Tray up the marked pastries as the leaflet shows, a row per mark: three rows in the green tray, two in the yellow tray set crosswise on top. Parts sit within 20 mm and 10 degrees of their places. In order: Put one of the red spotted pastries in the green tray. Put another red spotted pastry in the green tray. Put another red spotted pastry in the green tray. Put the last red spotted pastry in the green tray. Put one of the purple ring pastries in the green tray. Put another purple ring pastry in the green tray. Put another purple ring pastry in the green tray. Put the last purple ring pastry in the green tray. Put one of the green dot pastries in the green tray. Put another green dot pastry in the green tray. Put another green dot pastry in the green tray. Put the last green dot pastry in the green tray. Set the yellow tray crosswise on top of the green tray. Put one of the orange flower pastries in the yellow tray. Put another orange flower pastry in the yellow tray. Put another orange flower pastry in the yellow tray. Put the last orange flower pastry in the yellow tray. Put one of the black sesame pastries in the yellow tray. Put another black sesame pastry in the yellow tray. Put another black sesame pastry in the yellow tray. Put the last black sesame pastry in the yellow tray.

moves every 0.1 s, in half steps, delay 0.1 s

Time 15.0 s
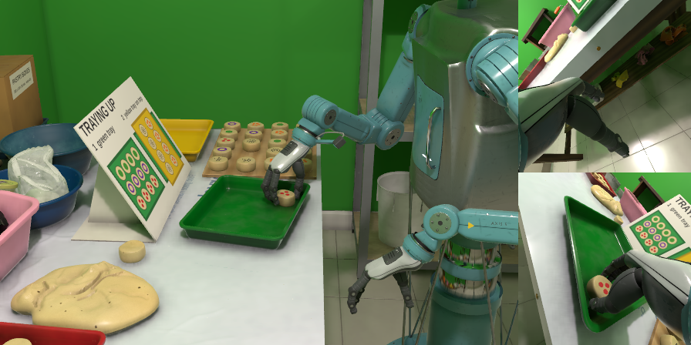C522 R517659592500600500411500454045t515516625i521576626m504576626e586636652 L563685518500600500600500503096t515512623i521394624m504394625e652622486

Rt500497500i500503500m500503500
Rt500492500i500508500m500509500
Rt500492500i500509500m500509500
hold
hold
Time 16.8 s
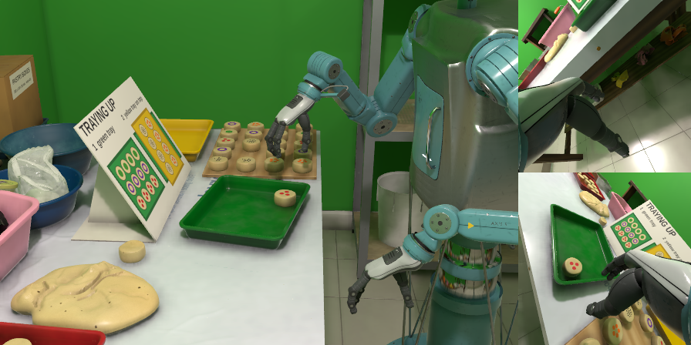C522 R523636620499600500411499453064t515507625i521586625m504586625e589631672 L563685518500600500600500503096t515512623i521394624m504394625e652622486

R521500606
R521500605e565476558
R521502605e566476548
R521504605e565476539
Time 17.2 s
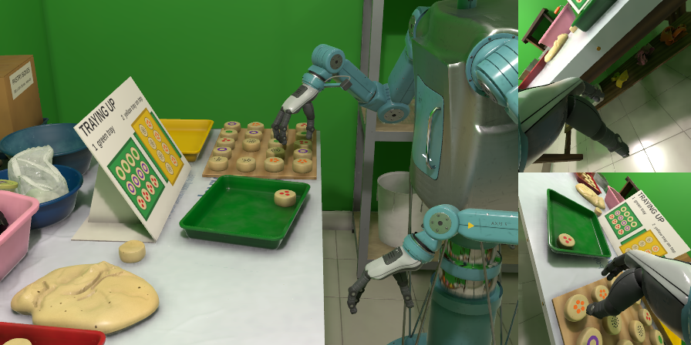C522 R528636646499600500412499453064t515507625i521586625m504586625e603626685 L563685518500600500600500503096t515512623i521394624m504394625e652622486

R521508605e563476532
R519514604e559480520
R520524602e553486512
R519536587
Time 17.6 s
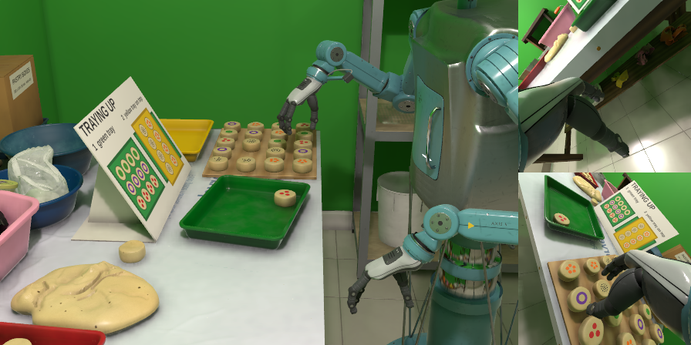C522 R532639668499600499412499453064t515507625i521586625m504586625e616621690 L563685518500600500600500503096t515512623i521394624m504394625e652622486

R514548564
R507548541
R504536518
R502522505
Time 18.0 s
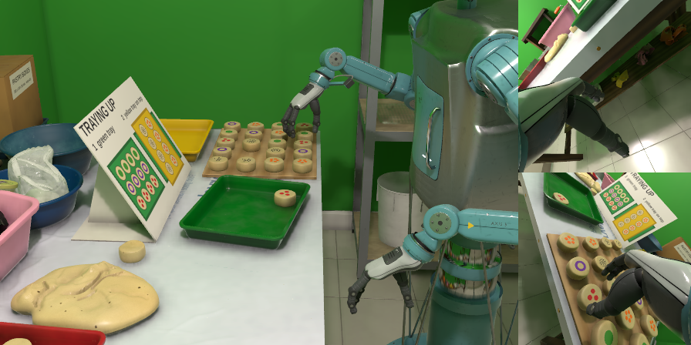C522 R534648678500600500411499454064t515507625i521586625m504586625e622622689 L563685518500600500600500503096t515512623i521394624m504394625e652622486

R500510500
hold
hold
hold
R499522497t500498500i500503500m500503500
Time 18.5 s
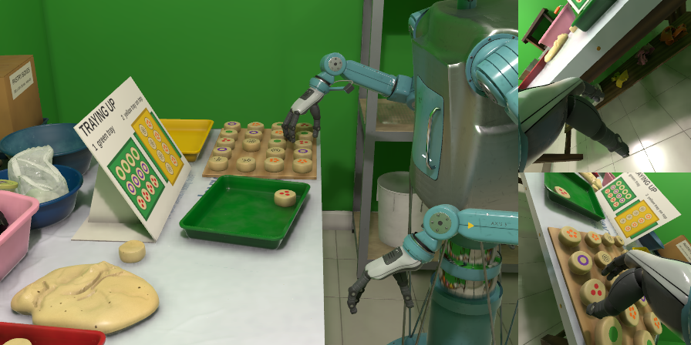C522 R534650678500600500411500454064t515507625i521586625m504586625e622622688 L563685518500600500600500503096t515512623i521394624m504394625e652622486

R499542497
R501538498
R501520498
R500508500
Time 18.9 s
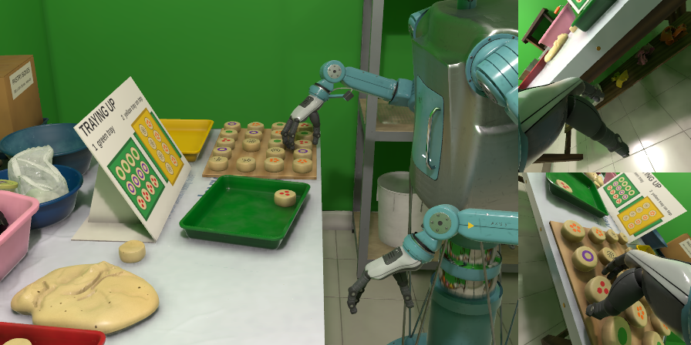C522 R534657677500600500411500454068t515505625i521589625m504589625e623624686 L563685518500600500600500503096t515512623i521394624m504394625e652622486

hold
hold
hold
Rt500505500i500494500m500494500
Rt500510500i500489500m500489500
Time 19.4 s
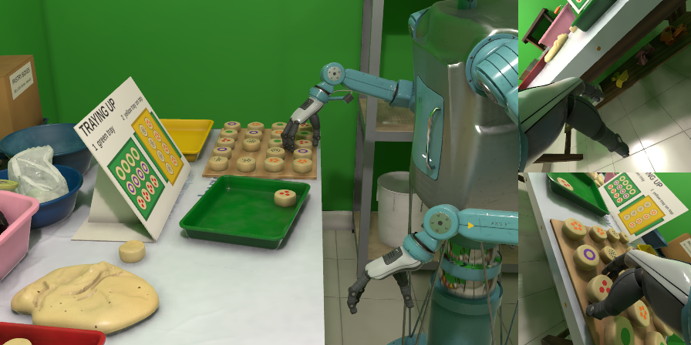C522 R534657677500600500411500454066t515506625i521587625m504587625e623624686 L563685518500600500600500503096t515512623i521394624m504394625e652622486

Rt500511500i500488500m500488500
Rt500510500i500488500m500488500
Rt500498500i500498500m500494500
Rt501503499m500501499
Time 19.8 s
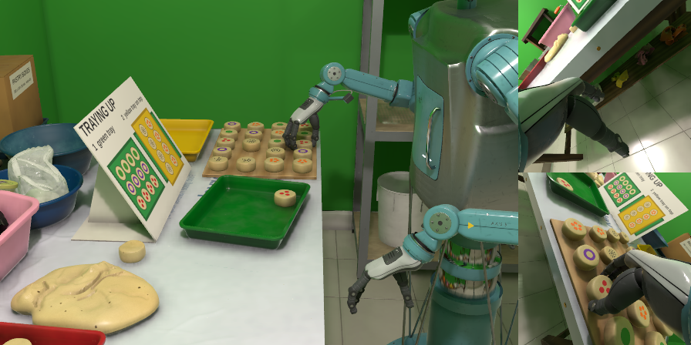C522 R534657677500600500411500454049t515512625i521576626m504576626e623624686 L563685518500600500600500503096t515512623i521394624m504394625e652622486

Rt501509499i499498499m500501499
Rt501510499i499496499
R500486500t500510499i500492499m501496499
R500460500m501495499
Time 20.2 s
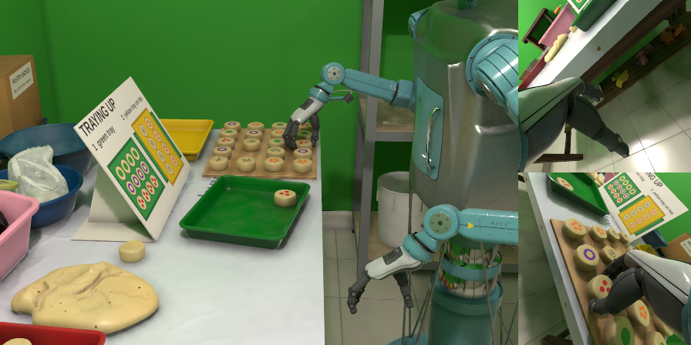C522 R534655677500600500411500454047t515515624i521577625m504577625e623623686 L563685518500600500600500503096t515512623i521394624m504394625e652622486

R498436489
R493424466
R485438438e461500508
R480470411e455514491
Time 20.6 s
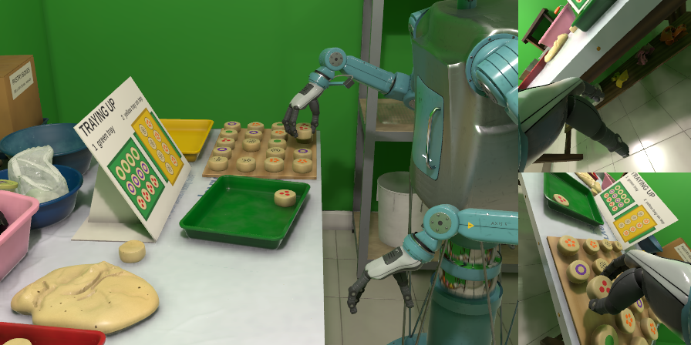C522 R533642670500600500411500454045t515516624i522575625m505576625e618621690 L563685518500600500600500503096t515512623i521394624m504394625e652622486

R477492395e450522481
R474498390t501509499i499494499m500496500e444524472
R475500388e438526464
R475498388e435528454
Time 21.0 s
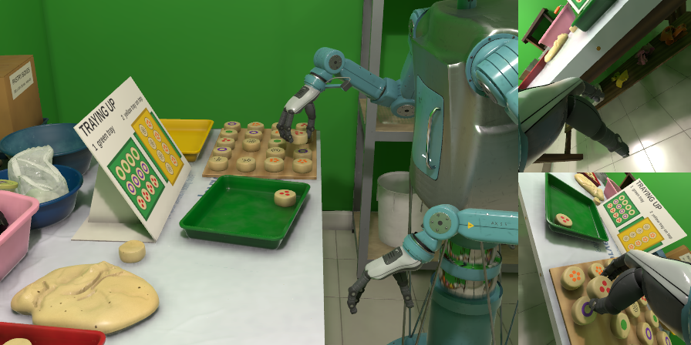C522 R527641647500600501411500454043t515516624i521574625m505575625e606626684 L563685518500600500600500503096t515512623i521394624m504394625e652622486

R477498388e435528444
R475498388e434526435
R475500388e436524427
R476500390
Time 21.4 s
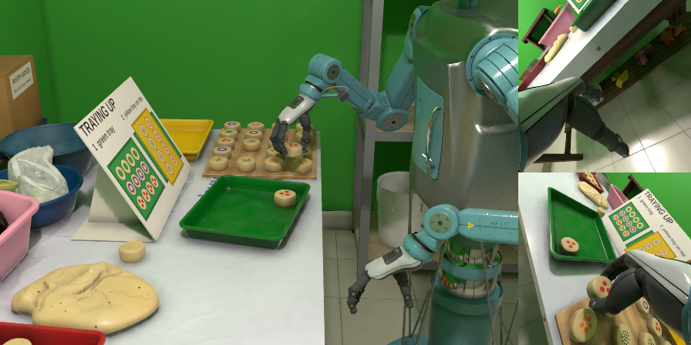C522 R522641623500600500411500454042t515517624i521574625m505574625e591632670 L563685518500600500600500503096t515512623i521394624m504394625e652622486

R476500390t500509499i500493499m499497499
R475500388
R475502388
R477504388e446488441
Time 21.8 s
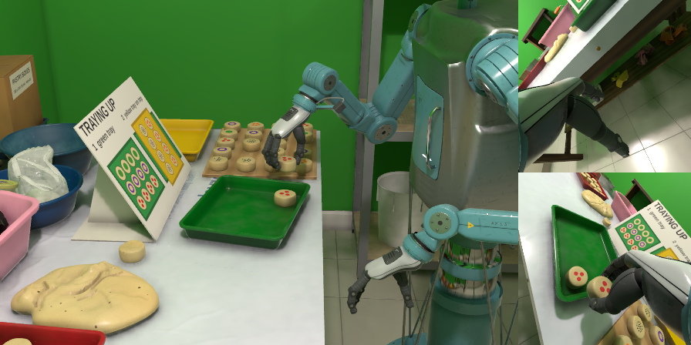C522 R516642596500600500411500454041t515517624i521573625m504573625e580634653 L563685518500600500600500503096t515512623i521394624m504394625e652622486

R478510397e442478465
R480518411e446474477
R484524435e462480487
R491524463e482488498
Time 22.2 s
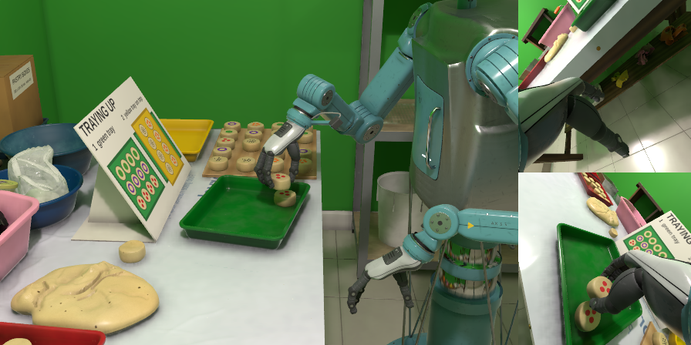C522 R513645580500600501411500454041t515517624i521573625m503573625e569629646 L563685518500600500600500503096t515512623i521394624m504394625e652622486

R496518486e494496504
Re501500504
R500502500
hold
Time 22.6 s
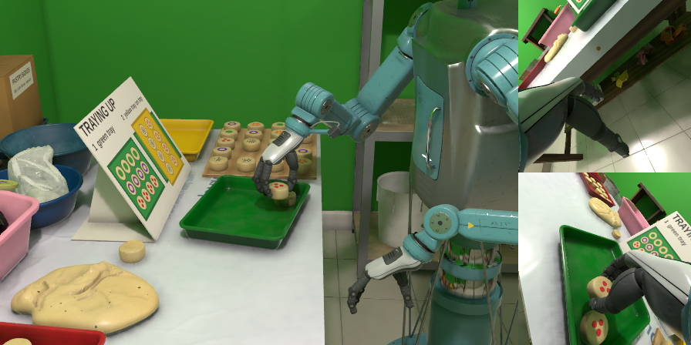C522 R512647578500600500411500454041t515517624i521573625m503573625e568628647 L563685518500600500600500503096t515512623i521394624m504394625e652622486

hold
R501534498
R501562496
R503558499
R502534501
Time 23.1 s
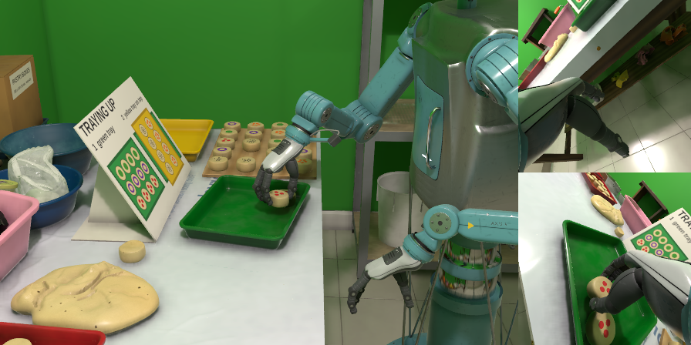C522 R512657578500600500411500454041t515517624i521573625m503573625e571631647 L563685518500600500600500503096t515512623i521394624m504394625e652622486

R500516500t499509499
hold
hold
hold
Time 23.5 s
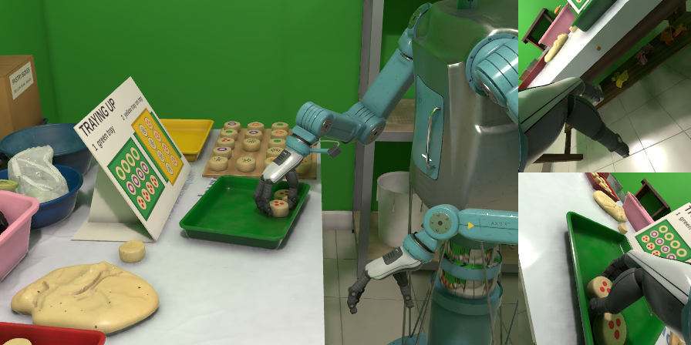C522 R512659578500600500411500454040t514518624i521573625m503573625e572631648 L563685518500600500600500503096t515512623i521394624m504394625e652622486

Rt500504500i500497500m500498500
Rt501500500i500500501m500499500
Rt500499500i500501500m500501500
Rt500499500i500502500m500502500
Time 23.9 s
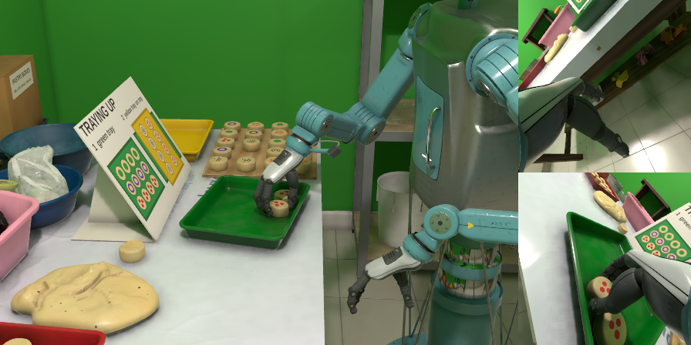C522 R512659578500600500411500454043t514516624i521574626m503574625e572631648 L563685518500600500600500503096t515512623i521394624m504394625e652622486

Rt500498500i500502500m500503500
Rt500498500i500503500m500503500
Rt500492500i500509500m500509500
Rt501492500i500510500m500510500
Rt501494500
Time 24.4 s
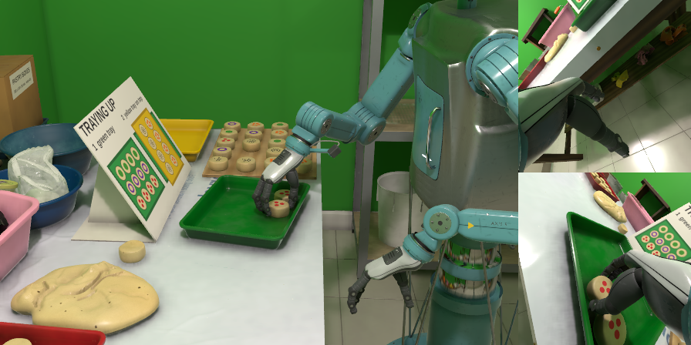C522 R512659578500600500411500454055t514511624i521581626m503581625e572631648 L563685518500600500600500503096t515512623i521394624m504394625e652622486

Rt501498500m501503500
hold
hold
R500486500
R500462500
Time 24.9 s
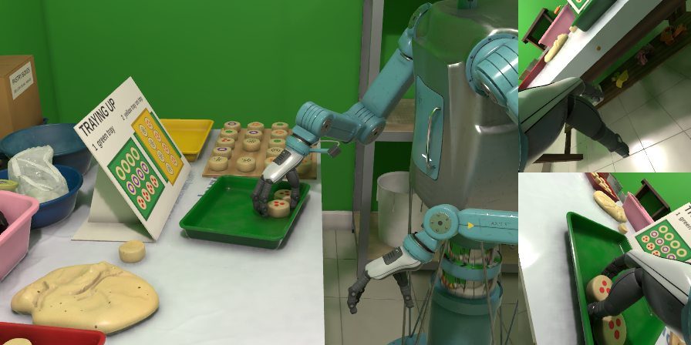C522 R512658578500600500411500454064t515507624i521586626m504586625e572631648 L563685518500600500600500503096t515512623i521394624m504394625e652622486

R497436508500506500500e466478505
R493414519500514500500e452466511
R486416542500522500500e461468516
R477434568500526500500
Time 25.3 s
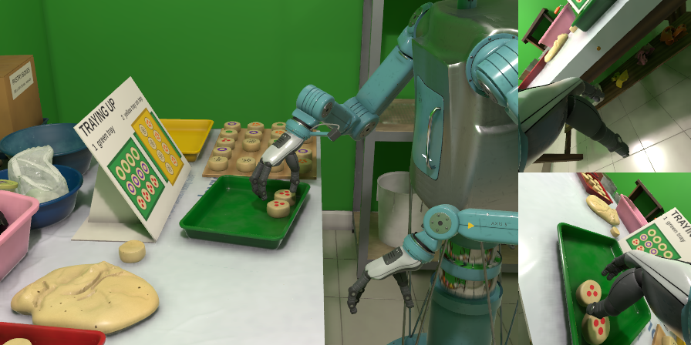C522 R511644581499600500408499460064t515507624i521586626m504586625e564625650 L563685518500600500600500503096t515512623i521394624m504394625e652622486

R469460589501528498500
R466482600501532498500
R465496602500532500500
R467500603500534500500
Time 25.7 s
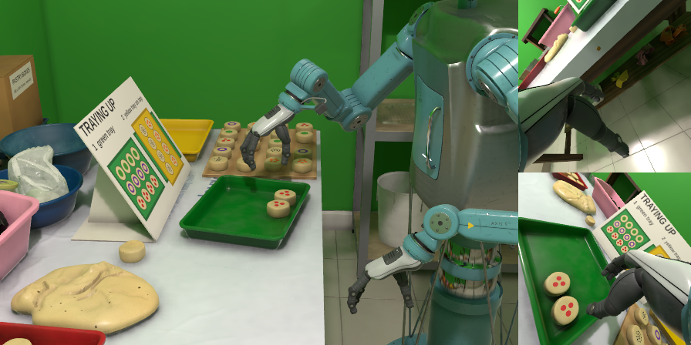C522 R504636602500600499401500484064t515507624i521586626m504586625e565623659 L563685518500600500600500503096t515512623i521394624m504394625e652622486

R466500605502534501500
R464500604502534501500
R464502604502536501500
R465502602500536500500
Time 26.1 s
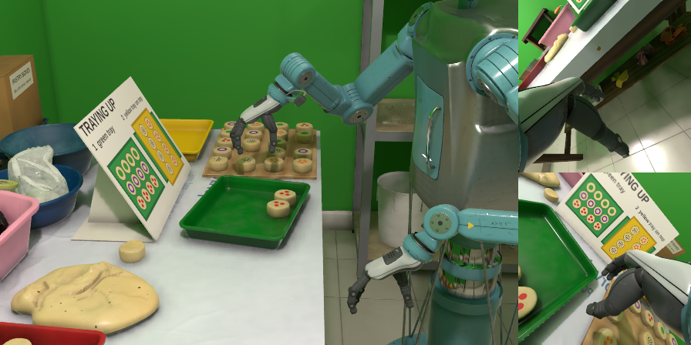C522 R497636622500600500400500506064t515507624i521586626m504586625e568622667 L563685518500600500600500503096t515512623i521394624m504394625e652622486

R465500602500536500500e503484535
R465498602502536501500
R464498604502534501500
R467500603500534500500
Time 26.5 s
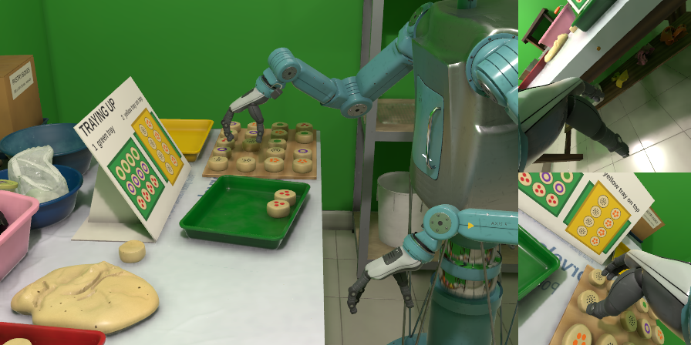C522 R489636647500600500406500535064t515507624i521586626m504586625e568619674 L563685518500600500600500503096t515512623i521394624m504394625e652622486

R467502603500534500500
R465506602502532501500
R465514602502530501500
R466524600502530501500
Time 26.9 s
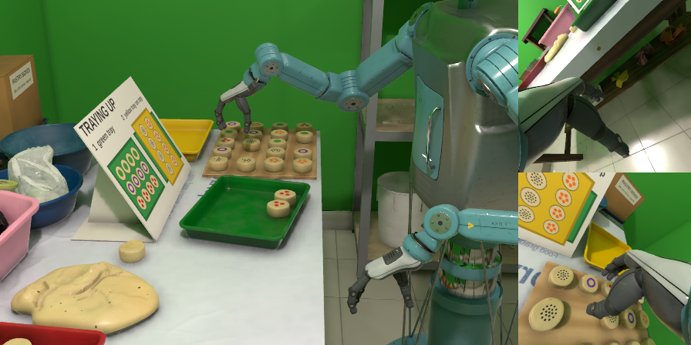C522 R481638669500600500418501557064t515507624i521586626m504586625e567615677 L563685518500600500600500503096t515512623i521394624m504394625e652622486

R470534587502526501500
R478546564501522503500
R486548540501516503500
R493540519
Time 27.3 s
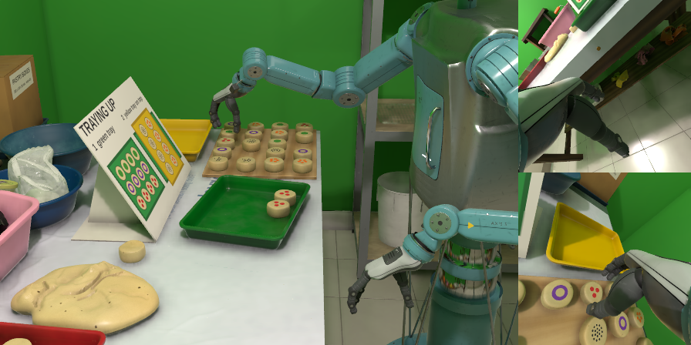C522 R477645683500600500428500569064t515507624i521586626m504586625e565614677 L563685518500600500600500503096t515512623i521394624m504394625e652622486

R499524504
hold
hold
hold
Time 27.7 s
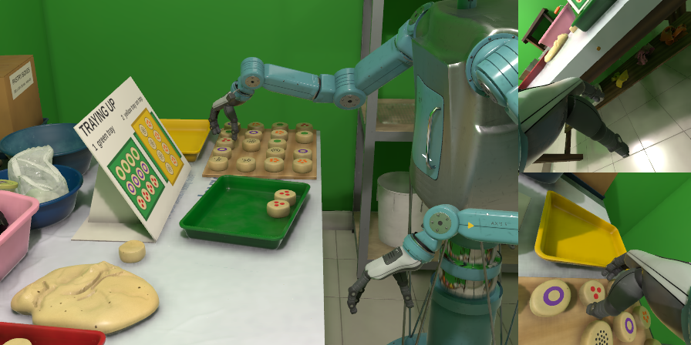C522 R476649685500600500429500570064t515507624i521586626m504586625e566615676 L563685518500600500600500503096t515512623i521394624m504394625e652622486

R501524498t500498500i500503500m500503500
R501544498
R501540498t500498500
R500522500500500500500
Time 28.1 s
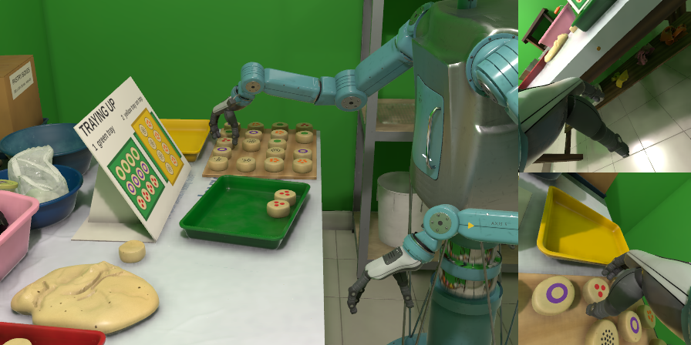C522 R476656684500600500429500570068t515506624i521588626m504589625e567617675 L563685518500600500600500503096t515512623i521394624m504394625e652622486

hold
R500502500
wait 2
Rt500505500i500495500m500494500
Rt500511500i500490500m500489500
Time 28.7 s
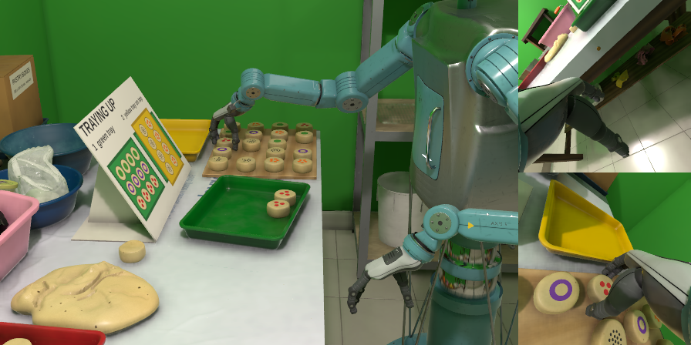C522 R476657684500600500429500570067t515506624i521587626m504588625e567617675 L563685518500600500600500503096t515512623i521394624m504394625e652622486

Rt500512500i500489500m500488500
Rt500511500i500489500m500488500
Rt500498500i500488500m500498500
Rt500502499i500499499
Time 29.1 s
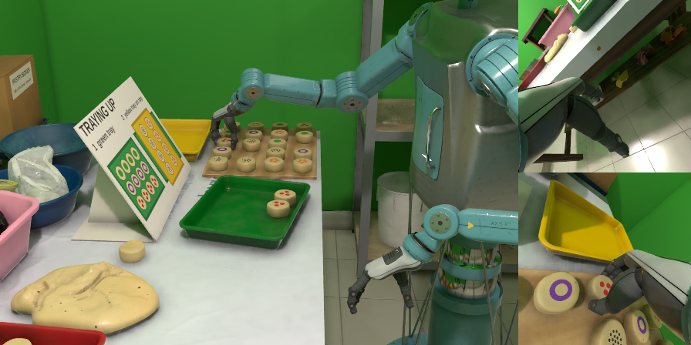C522 R476657684500600500429500570048t515514625i521577626m504577626e567617675 L563685518500600500600500503096t515512623i521394624m504394625e652622486

Rt501508499i500500499m500500499
Rt501513499i500500499m500498499
R500486500t501509499i500497499
R500460500t500509499i500493499m500494499
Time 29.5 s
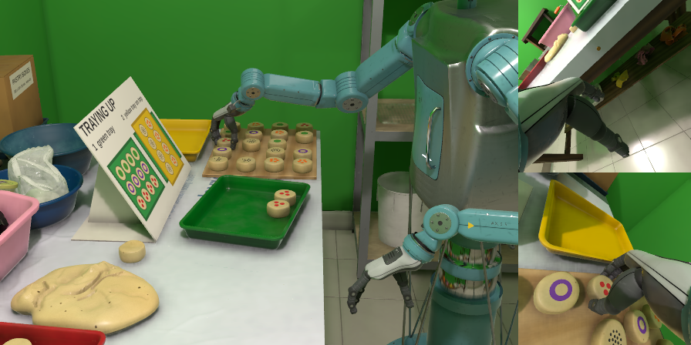C522 R476656684500600500429500570047t516516624i521577625m504578625e567617675 L563685518500600500600500503096t515512623i521394624m504394625e652622486

R503440486500496500500
R509432463500488500500
R516446434500480500500
R524474411500474500500
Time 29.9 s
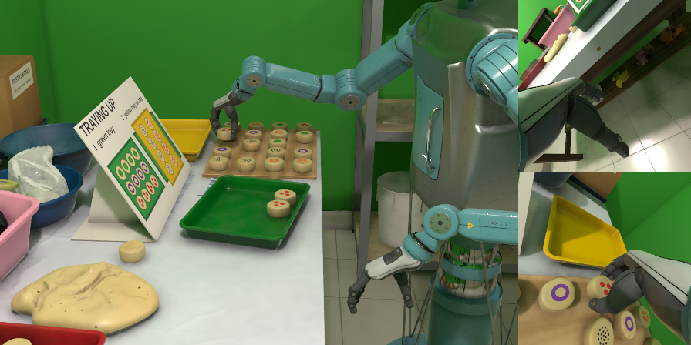C522 R478644679499600500425499566044t515516624i521575625m504576625e567616676 L563685518500600500600500503096t515512623i521394624m504394625e652622486

R528494395498470499500
R527500391499468497500
R527500391501468498500t500509499i500495500m500496499
R529502391500468500500
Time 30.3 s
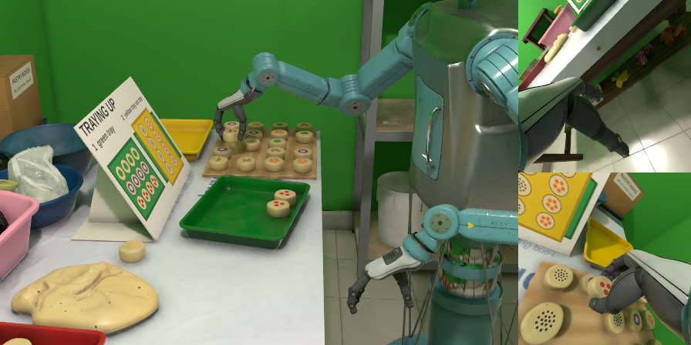C522 R484643654500600501411499545043t515517624i521575625m504575625e569620672 L563685518500600500600500503096t515512623i521394624m504394625e652622486

R529500391498466499500
R526500393498464499500
R526500393500464500500e494508475
R526500393500464500500
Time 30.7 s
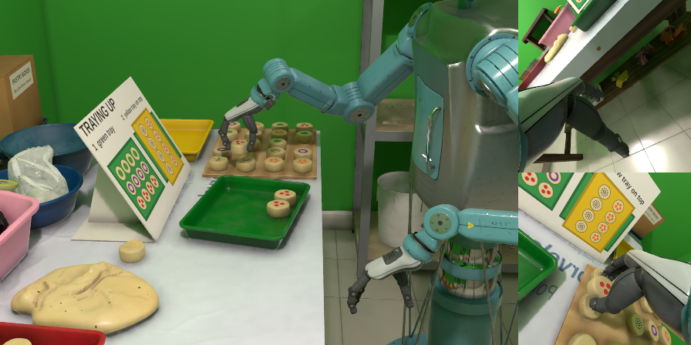C522 R490643631499600500402499520042t515518624i521574625m504575625e569623666 L563685518500600500600500503096t515512623i521394624m504394625e652622486

R528500393499464497500t500509499i500494499m500495499
R529500391499464497500
R527498391500466500500
R526498393500466500500
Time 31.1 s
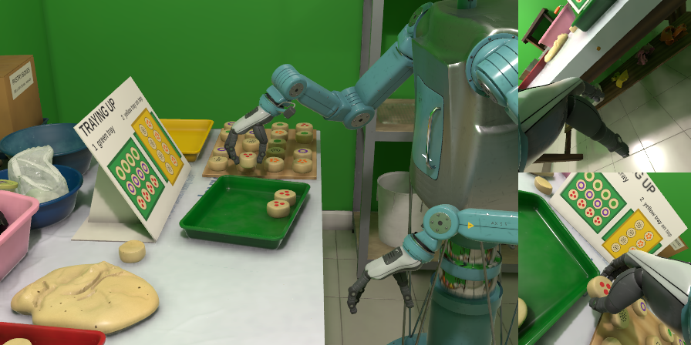C522 R496643610500600501400500497041t515518624i521573625m504574625e566625657 L563685518500600500600500503096t515512623i521394624m504394625e652622486

R528500393498466499500
R528502393498468499500e483496456
R526502393498468499500e472484465
R526504393500470500500e473482461
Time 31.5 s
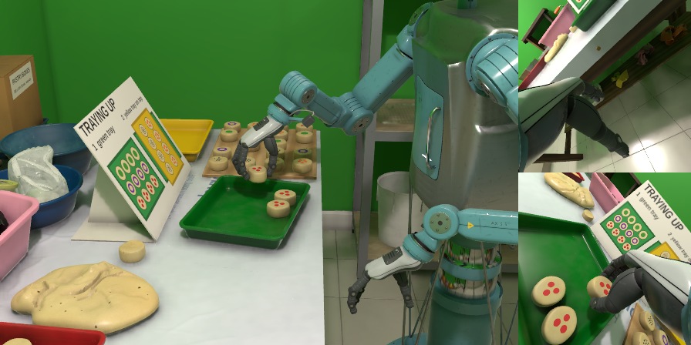C522 R502643584500600500405500470040t515518624i521573625m504574625e562624648 L563685518500600500600500503096t515512623i521394624m504394625e652622486

R526508401500474500500e483490452
R524512413498478499500
R516516434497484501500
R509518461
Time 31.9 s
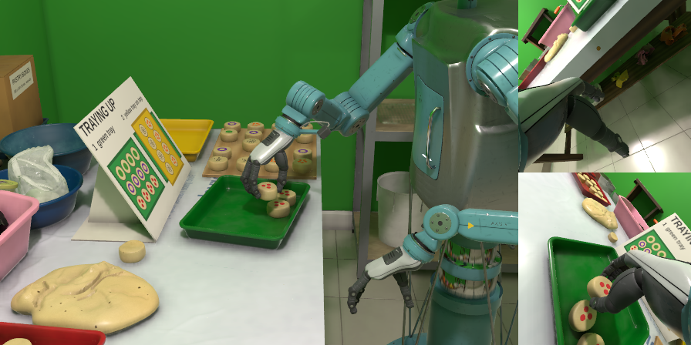C522 R507646566500600500411500455040t515518624i521573625m504574625e560622638 L563685518500600500600500503096t515512623i521394624m504394625e652622486

R506514483
hold
hold
R500500500
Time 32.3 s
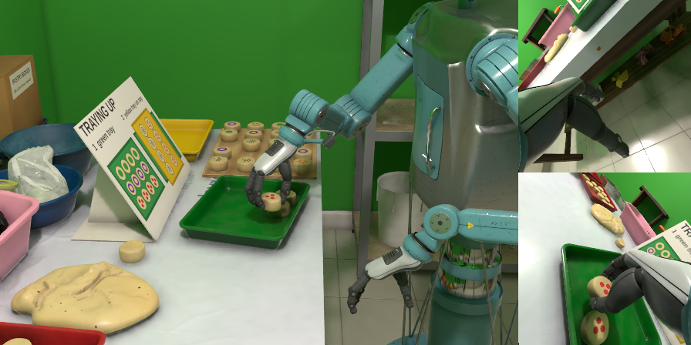C522 R508647563499600500411499454040t515518624i521573625m504574625e560623637 L563685518500600500600500503096t515512623i521394624m504394625e652622486

hold
R500518500
R501548498
R503560499
R502546501
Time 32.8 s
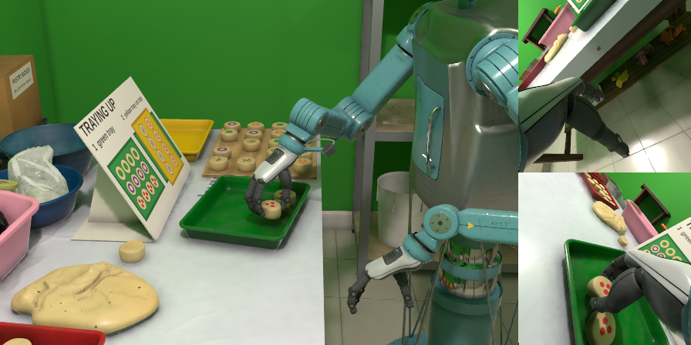C522 R508657563500600500411500454040t515518624i521573625m504573625e563625637 L563685518500600500600500503096t515512623i521394624m504394625e652622486

R500524500
R500510500
hold
hold
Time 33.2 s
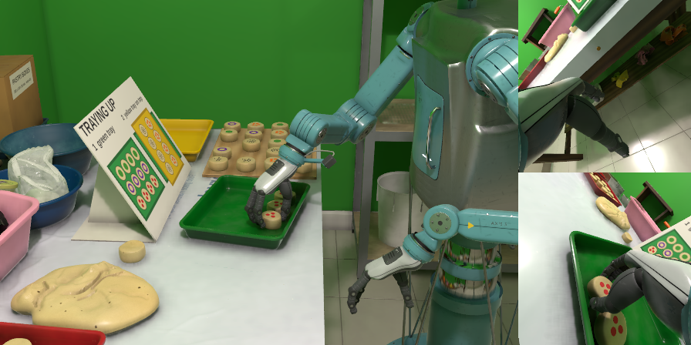C522 R508659563499600500411499454040t515518624i521573625m504573625e564626637 L563685518500600500600500503096t515512623i521394624m504394625e652622486

Rt501507499i499497500m500498500
Rt500502500i500499500m500499500
Rt500499500i500501500m500501500
Rt500498500
Rt500498500i500502500m500502500
Rt500498500i500502500m500502500
Rt500495500i500506500m500506500
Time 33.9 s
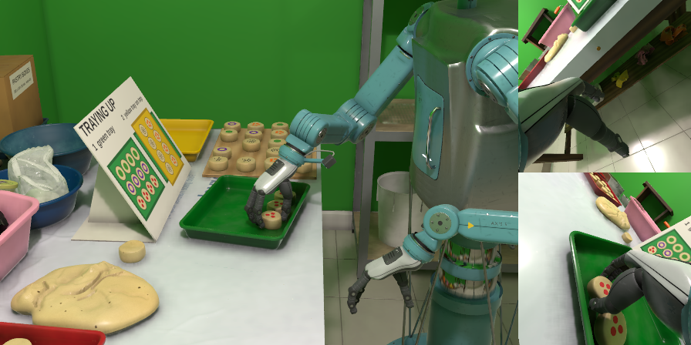C522 R508659563499600500411499454045t515516624i521575625m504576625e564626637 L563685518500600500600500503096t515512623i521394624m504394625e652622486

Rt500491500i500511500m500510500
Rt500493500i500509500
hold
hold
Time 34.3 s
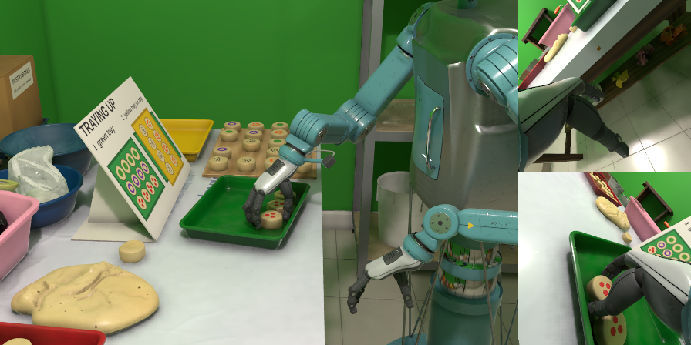C522 R508659563499600500411499454062t515508624i521585626m504585625e564626637 L563685518500600500600500503096t515512623i521394624m504394625e652622486

hold
R500496500
R500476500
R500450500
R502424511501508498500
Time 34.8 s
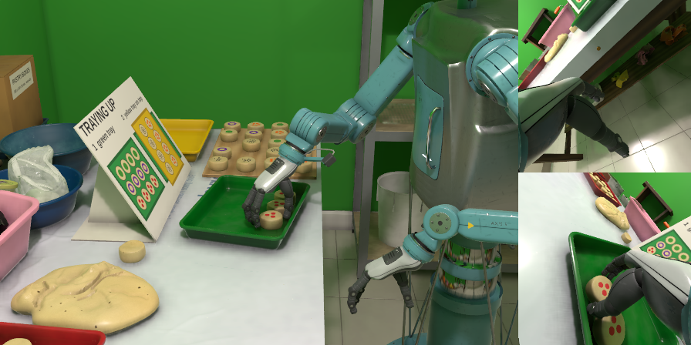C522 R508654563499600500411499454063t515507624i521586625m504586625e563625637 L563685518500600500600500503096t515512623i521394624m504394625e652622486

R505412527501516498500e478482503
R511422554500522500500e476480532
R516446582500526500500e477476568
R519472599501530498500e490482585
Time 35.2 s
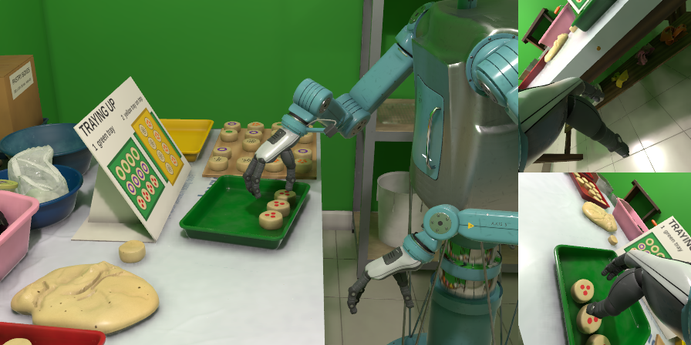C522 R510639571499600499406499465064t515507624i521586625m504586625e558621644 L563685517500600500600500503096t515512623i521394624m504394625e652622486

R519490606501530498500e510496582
R521498606501530498500e527506575
R520500608503532499500
R520502608503534499500
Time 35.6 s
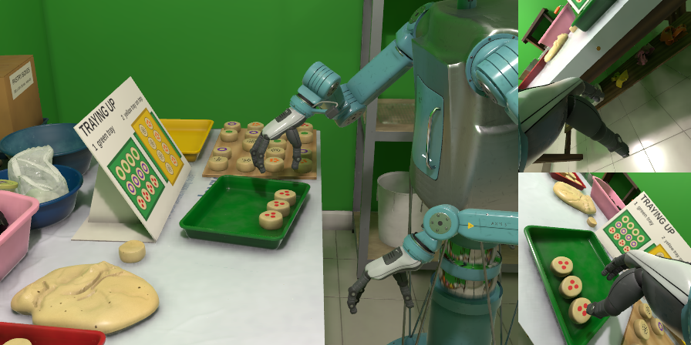C522 R514636594500600499401500487064t515507624i521586625m504586625e562621660 L563685518500600500600500503096t515512623i521394624m504394625e652622486

R522502609500534500500
R522502609500534500500
R521502606503534499500
R521502606503534499500e545486566
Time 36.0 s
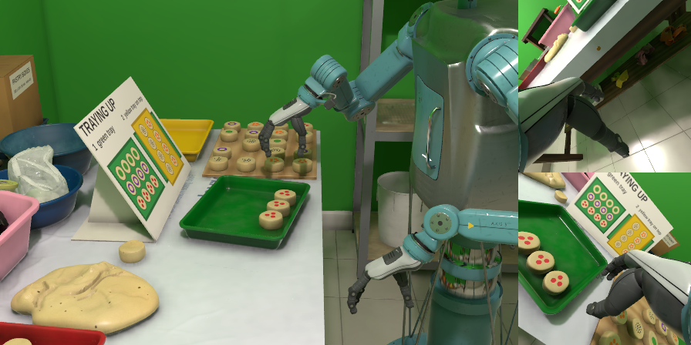C522 R519636620499600500401500515064t515507624i521586625m504586625e573621675 L563685518500600500600500503096t515512623i521394624m504394625e652622486

R521502606501534498500
R521500606500536500500
R521500606502536501500
R521500606503534499500
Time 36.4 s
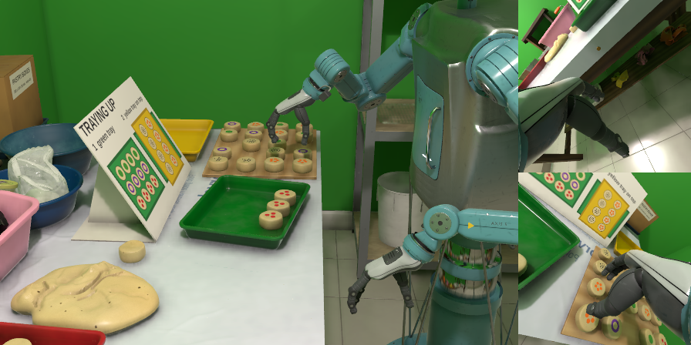C522 R522636640499600499407500537064t515507624i521586625m504586625e584617689 L563685518500600500600500503096t515512623i521394624m504394625e652622486

R519500606501534498500
R519500606500534500500e557458556
R521500606502534501500e558452552
R521500605502534501500e557452545
